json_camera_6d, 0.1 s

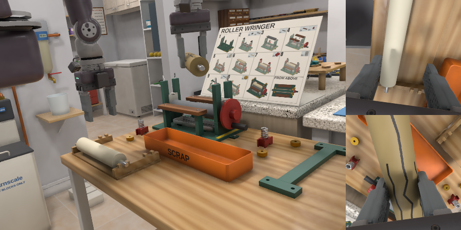R 51 -135 744, 10 96 26, -99 11 -3, 43. L -200 -3 810, 10 96 26, 75 -24 62, 62. Base. Camera 324, -10 -96 -26
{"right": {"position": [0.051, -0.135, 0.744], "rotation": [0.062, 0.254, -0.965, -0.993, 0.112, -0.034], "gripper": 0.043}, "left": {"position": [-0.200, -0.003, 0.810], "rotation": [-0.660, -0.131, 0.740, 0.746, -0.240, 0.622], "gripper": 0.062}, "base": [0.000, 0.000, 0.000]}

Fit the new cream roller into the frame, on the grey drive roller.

{"right": {"position": [0.050, -0.137, 0.744], "rotation": [0.062, 0.255, -0.965, -0.993, 0.111, -0.034], "gripper": 0.032}, "left": {"position": [-0.200, -0.003, 0.810], "rotation": [-0.659, -0.130, 0.740, 0.745, -0.240, 0.622], "gripper": 0.062}, "base": [-0.023, 0.013, 0.000]}
